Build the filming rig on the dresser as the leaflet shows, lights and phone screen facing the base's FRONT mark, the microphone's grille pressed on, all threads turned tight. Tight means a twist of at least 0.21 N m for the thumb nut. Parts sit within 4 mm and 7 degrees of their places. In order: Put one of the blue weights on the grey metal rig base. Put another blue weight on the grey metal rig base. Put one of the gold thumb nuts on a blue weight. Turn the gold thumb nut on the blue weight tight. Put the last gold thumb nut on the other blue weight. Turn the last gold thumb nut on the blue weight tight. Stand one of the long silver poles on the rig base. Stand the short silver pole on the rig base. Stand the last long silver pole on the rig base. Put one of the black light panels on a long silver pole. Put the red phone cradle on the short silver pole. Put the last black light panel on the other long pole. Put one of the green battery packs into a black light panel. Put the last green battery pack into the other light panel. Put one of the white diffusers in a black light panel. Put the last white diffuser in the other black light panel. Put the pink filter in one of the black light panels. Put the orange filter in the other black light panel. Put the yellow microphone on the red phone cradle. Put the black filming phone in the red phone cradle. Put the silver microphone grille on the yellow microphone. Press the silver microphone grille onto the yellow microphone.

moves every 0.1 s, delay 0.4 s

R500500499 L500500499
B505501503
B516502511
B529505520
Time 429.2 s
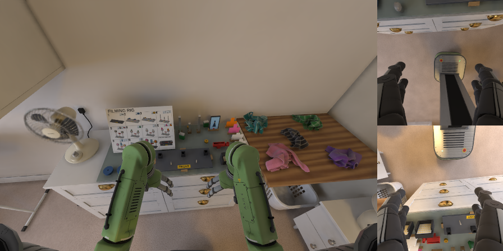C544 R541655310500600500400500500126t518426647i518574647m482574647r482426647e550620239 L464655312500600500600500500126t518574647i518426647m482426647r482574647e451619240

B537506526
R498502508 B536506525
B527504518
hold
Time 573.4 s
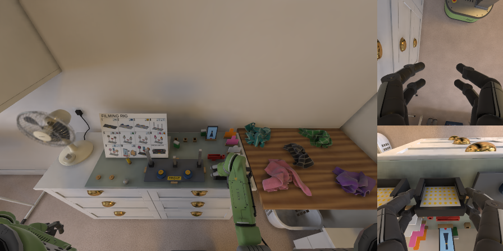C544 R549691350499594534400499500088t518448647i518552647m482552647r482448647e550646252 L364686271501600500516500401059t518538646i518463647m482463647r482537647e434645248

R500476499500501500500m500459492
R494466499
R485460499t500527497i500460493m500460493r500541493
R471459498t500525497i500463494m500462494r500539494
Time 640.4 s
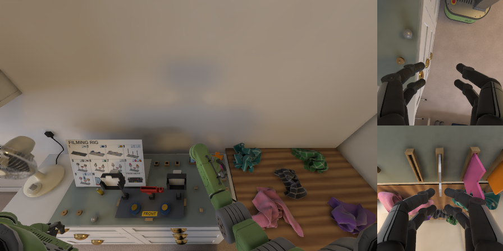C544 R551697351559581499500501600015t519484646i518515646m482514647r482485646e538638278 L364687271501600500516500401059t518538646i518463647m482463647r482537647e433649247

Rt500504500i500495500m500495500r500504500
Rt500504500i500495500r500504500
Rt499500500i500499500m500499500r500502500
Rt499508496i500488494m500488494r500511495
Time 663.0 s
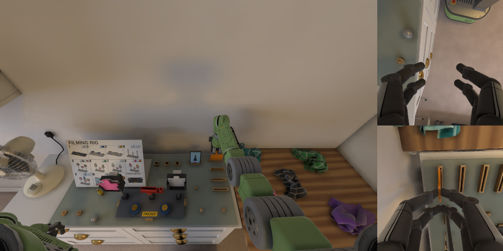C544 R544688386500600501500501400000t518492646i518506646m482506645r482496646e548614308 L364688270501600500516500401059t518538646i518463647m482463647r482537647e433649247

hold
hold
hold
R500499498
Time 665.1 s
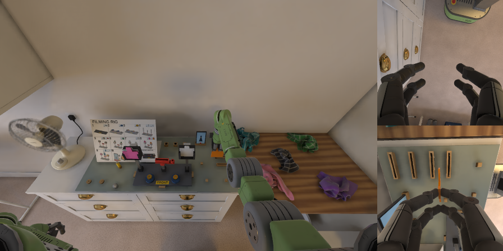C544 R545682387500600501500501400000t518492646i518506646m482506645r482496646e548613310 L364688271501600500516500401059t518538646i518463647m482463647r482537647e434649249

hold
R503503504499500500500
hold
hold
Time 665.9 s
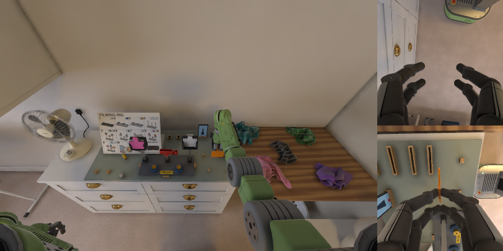C545 R544683385500600500500500400000t518492646i518506646m482506645r482496646e547613307 L364688270500600500516500401059t518538646i518463647m482463647r482537647e433649246

hold
R500499500
R493490496
R485478490
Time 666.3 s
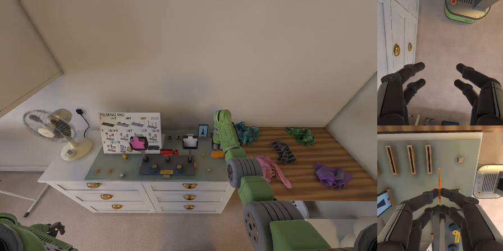C544 R544682386501600500500500400000t518492646i518506646m482506645r482496646e548613309 L364688271501600500516500401059t518538646i518463647m482463647r482537647e433649248

R478467482499500500500
R473460476
R471457476498501500500
R471456479497501500500
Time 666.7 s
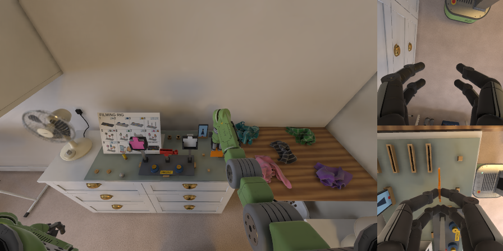C544 R541678384500600500500500400000t518492646i518506646m482506645r482496646e546614306 L364688270500600500516500401059t518538646i518463647m482463647r482537647e433649247

R470454485
R468454491497500500500
R466453499497501500500e482458512 L501499499
R465454505497501500500e481449516 Le501498500
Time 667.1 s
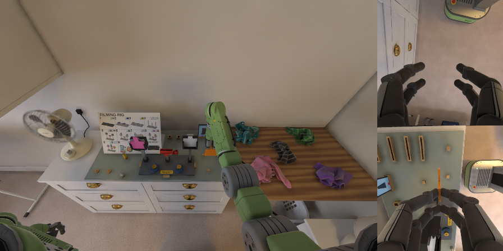C544 R529660375501600499499499400000t518492646i518506646m482506645r482496646e541612301 L364688271501600500516500401059t518538646i518463647m482463647r482537647e433649248

R465458511e480450521
R466463516498500500500e479457524
R472475517e482468523
R480490514e486481517
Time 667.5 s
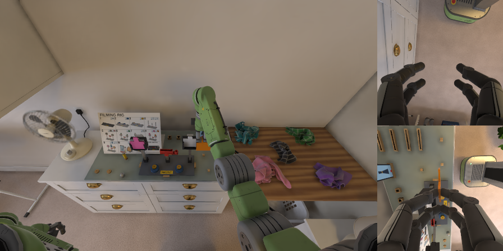C544 R514641374501600495498495400000t518492646i518506646m482506645r482496646e533596305 L364689270500600500516500401059t518538646i518463647m482463647r482537647e433649247

R490505508e493497510
R497514502e498508504
R501511499
hold
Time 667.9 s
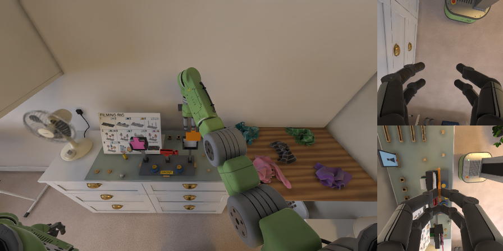C544 R500630382502600493498493400000t518492646i518506646m482506645r482496646e526581314 L364688270501600500516500401059t518538646i518463647m482463647r482537647e434649247

Ri500470481
R501500498
hold
hold
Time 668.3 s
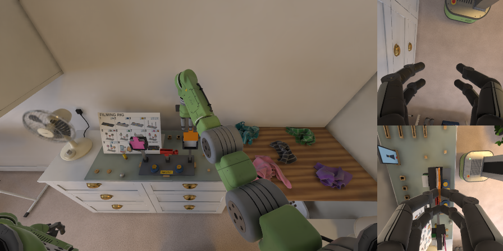C544 R500633382501600493498493400000t518492646i518506646m482506645r482496646e525583314 L364688270500600500516500401059t518538646i518463647m482463647r482537647e433649247

R502504498499501502500
R502508497498501503500
R502513496
R501516497500500501500
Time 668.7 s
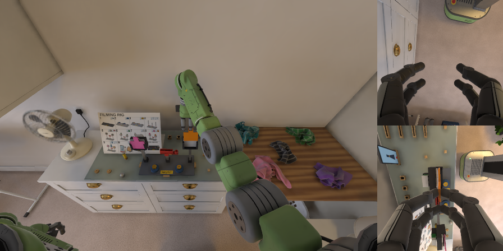C544 R500634382501600493498493400000t518493646i518506646m482506645r482496646e525583314 L364688270501600500516500401059t518538646i518463647m482463647r482537647e434649247

R501520496
R501521496
R500518494502500500500
R500512492504500499500
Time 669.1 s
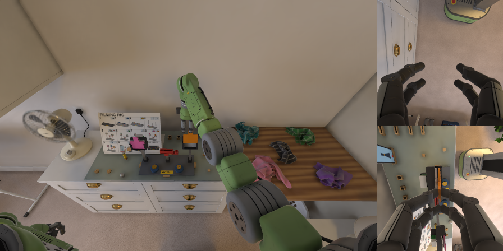C544 R499639382498600491497491400000t518493646i518506646m482506645r482496646e526587314 L364688270501600500516500401059t518538646i518463647m482463647r482537647e433649247

R500508489505500499500
R499504488506500499500
R500501491
hold
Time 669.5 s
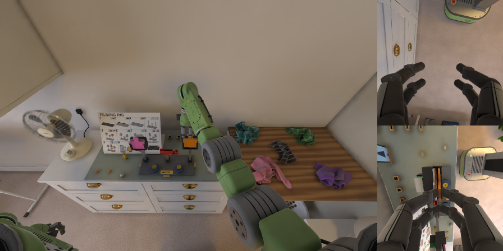C544 R499648379499600495497495400000t518493646i518506646m482506645r482496646e526595311 L364688270501600500516500401059t518538646i518463647m482463647r482537647e434649247

hold
hold
hold
hold
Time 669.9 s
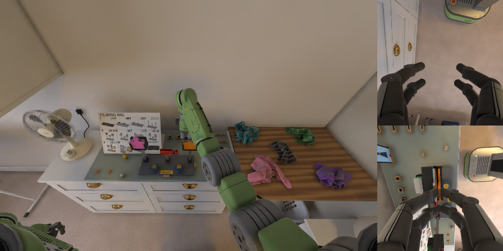C544 R499649377500600500497500400000t518493646i518506646m482506645r482496646e526601307 L364688270501600500516500401059t518538646i518463647m482463647r482537647e433649248

hold
hold
hold
hold
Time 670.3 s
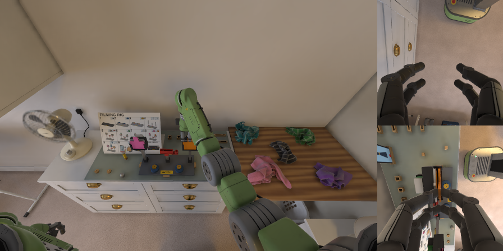C544 R499649377500600499497499400000t518493646i518506646m482506645r482496646e526601306 L364688270501600500516500401059t518538646i518463647m482463647r482537647e434649247

hold
Rt500514493i500479490m500481490r500520489
Rt500503499i500495498m500495498r500505498
Rt500499500i500501500m500501500r500499500
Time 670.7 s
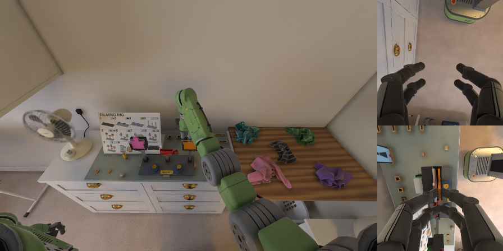C544 R499649377500600499497499400000t518493646i518506646m482506645r482496646e526601307 L364688270501600500516500401059t518538646i518463647m482463647r482537647e434649247

Rt500499500m500501500r500499500
Rt500498499i500501499m500501499r500499499
Rt500498499i500502499m500502499r500498499
Rt500493500i500508500m500506500r500492500
Rm500506501r500491501
Rt500497501m500505501
Ri500502500
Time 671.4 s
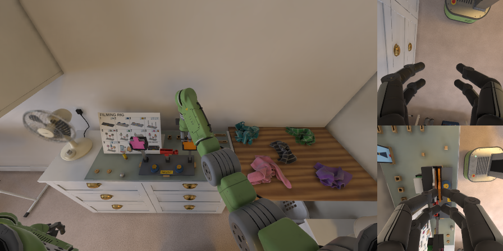C544 R499649377500600499497499400003t518490646i518509646m482508646r482493646e526601307 L364688270501600500516500401059t518538646i518463647m482463647r482537647e434649247

R501496499m500502500
R501486499
R501477498t500496500i500504500m500505500r500496500
R500476496500502502500t500494500i500506500m500507500r500494500
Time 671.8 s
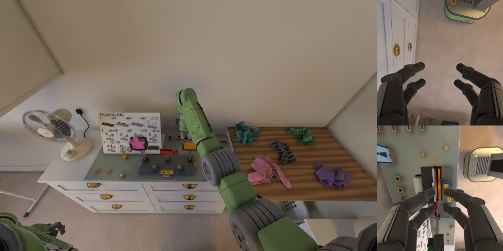C544 R499649377500600499497499400016t518484646i518516647m482514646r482485647e526601307 L364688270501600500516500401059t518538646i518463647m482463647r482537647e434649247

R496479492501507506500r500494500
R489485485502514512500t500497500
R483492478503521518500
R480498474505525521500
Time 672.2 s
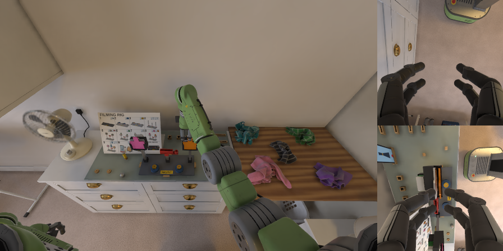C544 R499642377499600499497499400019t518482647i518518646m482517646r482483647e526597307 L364688270501600500516500401059t518538646i518463647m482463647r482537647e434649247

R480501473506524521500
R482503475506519517500
R486503481505514511500
R492501491502507506500
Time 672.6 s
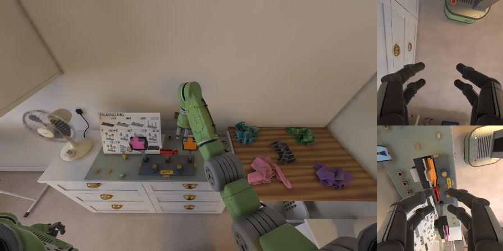C544 R491637369476597509467501406027t518478647i518522646m482522646r482478647e530610298 L364688270501600500516500401059t518538646i518463647m482463647r482537647e434649247

hold
R501500500
hold
B501501500
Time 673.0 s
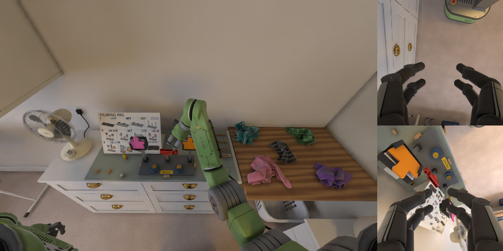C544 R484638363463590523448500415027t518478647i518522646m482522646r482478647e531623288 L364688271501600500516500401059t518538646i518463647m482463647r482537647e433649248

B504505500
B510512500
B517520500
B524528500
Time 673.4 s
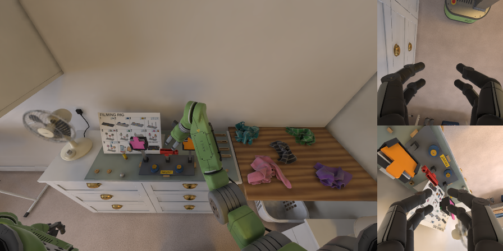C544 R484638362462590522448499415027t518478647i518522646m482522646r482478647e532623288 L364688270501600500516500401059t518538646i518463647m482463647r482537647e433649247

B530534499
B535540499
B538544499
B541547499
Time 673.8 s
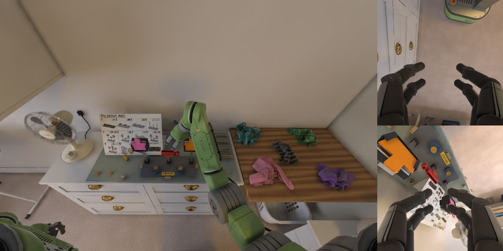C544 R483637363462590523448500415027t518478647i518522646m482522646r482478647e529623290 L363687271500600501516501401059t518538646i518463647m482463647r482537647e431649249

B543549499
B544551500
B543551500
B542548499
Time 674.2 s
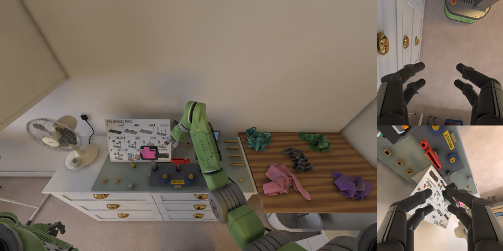C544 R483638363462590522448499415027t518478647i518522646m482522646r482478647e529623291 L364688271501600500516500401059t518538646i518463647m482463647r482537647e431649250

B540546499
B537543499
B533538499
B528532500
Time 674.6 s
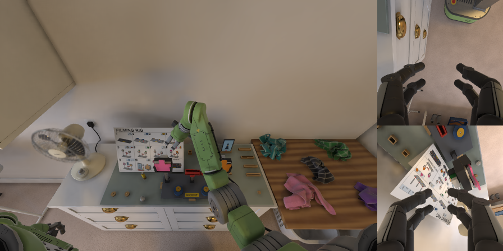C544 R484638362463590522448499415027t518478647i518522646m482522646r482478647e532623288 L364688270501600500516500401059t518538646i518463647m482463647r482537647e434649247

B522525500
B516518500
B509511500
hold
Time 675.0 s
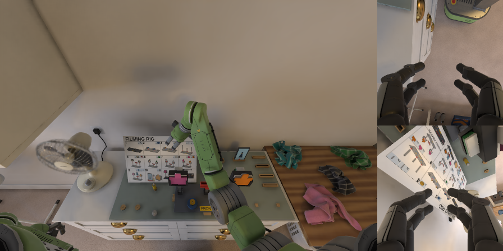C544 R484638362463590522448499415027t518478647i518522646m482522646r482478647e531623288 L365688270501600500516500401059t518538646i518463647m482463647r482537647e433649248

hold
hold
hold
hold
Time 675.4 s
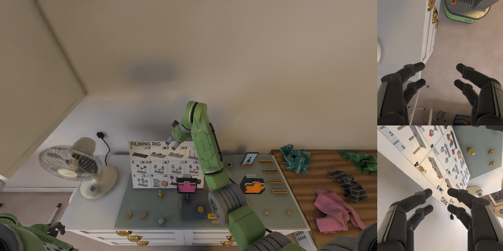C544 R485638361463590522448499415027t518478647i518522646m482522646r482478647e533623287 L365688270501600500516500401059t518538646i518463647m482463647r482537647e435649246

hold
hold
hold
hold
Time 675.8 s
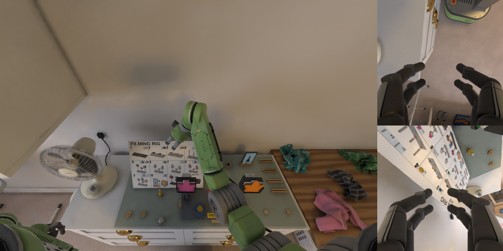C544 R483638363462590522448500415027t518478647i518522646m482522646r482478647e531623289 L364688271500600500516500401059t518538646i518463647m482463647r482537647e433649248

R495507490501502501500
R486516482502504503500
R474524473503506505500
R467527467504508506500
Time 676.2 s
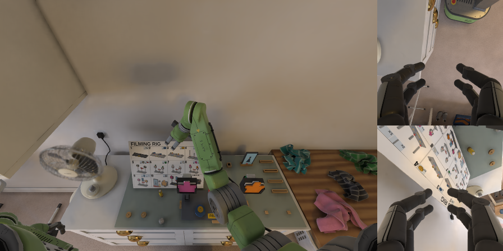C544 R484638362462590522448499415027t518478647i518522646m482522646r482478647e532623288 L364688270501600500516500401059t518538646i518463647m482463647r482537647e434649247

R466529463506510507500
R469531460507511508500
R476535458507511509500
R484538458507512509500
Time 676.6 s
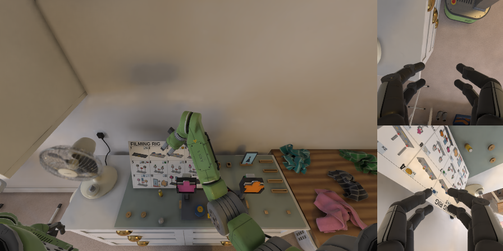C544 R475646354460587528442500419027t518478647i518522646m482522646r482478647e530633276 L364688270501600500516500401059t518538646i518463647m482463647r482537647e433649247

R493542460508513508500
R501545462509512508500
R509547465509511507500
R515547471508511506500
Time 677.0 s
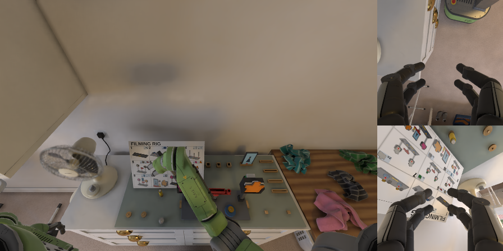C544 R461663335457578546428500431027t518478647i518522646m482522646r482478647e537645256 L364688271501600500516500401059t518538646i518463647m482463647r482537647e434649248

R517545483507509505500
R514540494505507505500
R506531504503504503500
R498519511502502501500
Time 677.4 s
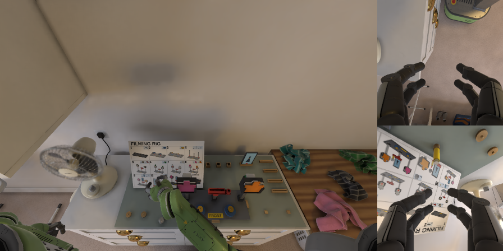C544 R464683321460567563416501445028t518478647i518522646m482522646r482478647e553650240 L364688271501600500516500401059t518538646i518463647m482463647r482537647e433649248

R497509509
R499502503
hold
hold
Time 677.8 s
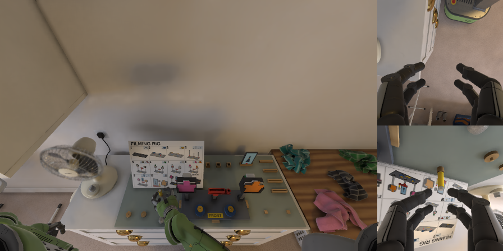C544 R467696321461562569413500451028t518478647i518522646m482522646r482478647e556650238 L364688271501600500516500401059t518538646i518463647m482463647r482537647e433649248

R497503505
R492508511
R490510513499500501500
R490510513
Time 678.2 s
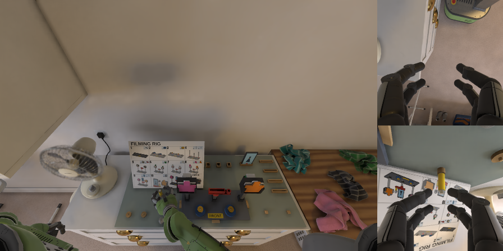C544 R466697323462561569413500451028t518478647i518522646m482522646r482478647e555650239 L364688271501600500516500401059t518538646i518463647m482463647r482537647e434649248

R493510511
R496508509t500503500i500498500m500498500r500503500
R499504504t500505500i500495500m500496500r500506500
Rt500505500
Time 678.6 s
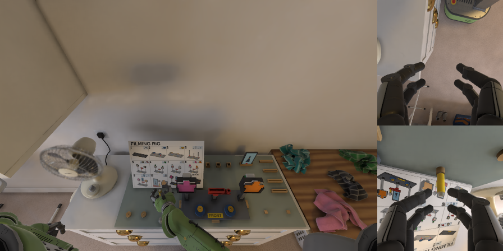C544 R462701328461562569413499451028t518478647i518522646m482522646r482478647e549651242 L364688271501600500516500401059t518538646i518463647m482463647r482537647e433649248

Rt500505500i500495500m500496500r500506500
Rt500505500i500495500m500496500r500506500
Rt500505500i500495500m500496500r500506500
Rt501500500i500501500m500496501r500506500
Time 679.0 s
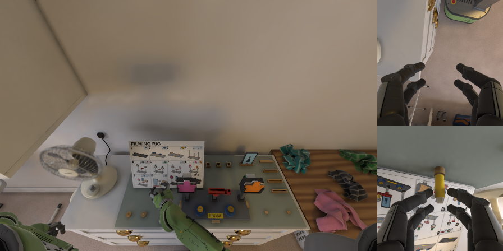C544 R461704331461562569413499451021t518482647i518519646m482520646r482481647e547651244 L364688271501600500516500401059t518538646i518463647m482463647r482537647e434649248

Rt500499499i500500499m500496500r500506499
R501500500m500495500r500506499
Rm500494500r500505500
Rm500495500
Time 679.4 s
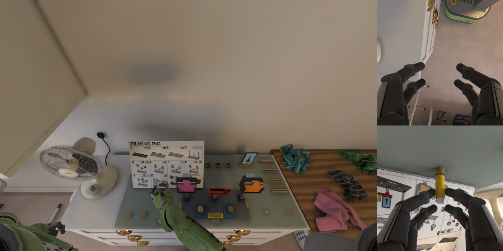C544 R461704331461562569413499451015t518486647i518516647m482515646r482488647e547651244 L364688271501600500516500401059t518538646i518463647m482463647r482537647e433649248

Rm500495500
Ri500499500m500498499r500502499
Rt500514494i500479491m500479489r500521488
Rt500527485i500462477m500463473r500538472
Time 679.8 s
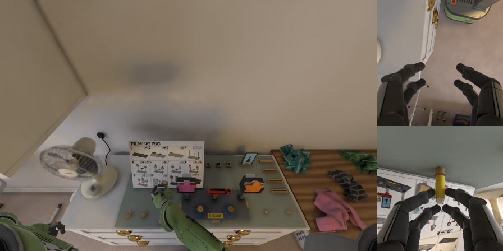C544 R461704331461562569413499451017t518484646i518517646m482510647r482494647e547651244 L364688271501600500516500401059t518538646i518463647m482463647r482537647e433649248

Rt500535477i500453464m500454459r500545458
R501497499t500534478i500455466m500455461r500544459
R501487499i500455466r500544460
R501475499500503500500
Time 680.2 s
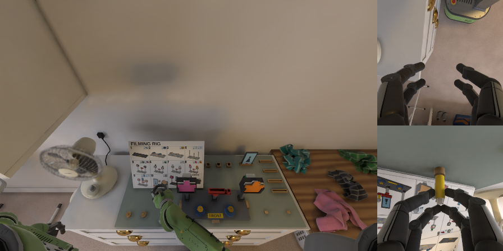C544 R461704331461562569413499451011t518487645i518514645m482506646r482497645e547651244 L364688271501600500516500401059t518538646i518463647m482463647r482537647e433649248

R503462502500511499500t501532480
R505452507500519499500
R511449515499527500500
R518449522499534500500
